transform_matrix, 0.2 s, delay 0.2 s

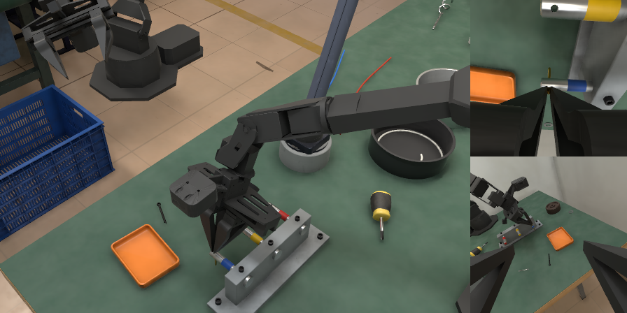R 286 -260 230, 31 86 -41, 86 -44 -26, 66. L 314 68 73, 40 -1 -92, 1 100 -1, 3. Camera 603 384 664, -52 -50 -69, -69 72 0
right matrix: 0.408 0.858 0.313 0.286 0.271 -0.442 0.855 -0.260 0.872 -0.264 -0.413 0.230; gripper: 0.066
left matrix: -0.918 0.006 0.397 0.314 0.003 1.000 -0.008 0.068 -0.397 -0.006 -0.918 0.073; gripper: 0.003

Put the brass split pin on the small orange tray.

right matrix: 0.407 0.858 0.313 0.286 0.274 -0.442 0.854 -0.260 0.871 -0.262 -0.415 0.230
left matrix: -0.921 0.002 0.390 0.316 0.005 1.000 0.007 0.067 -0.390 0.008 -0.921 0.101; gripper: 0.000
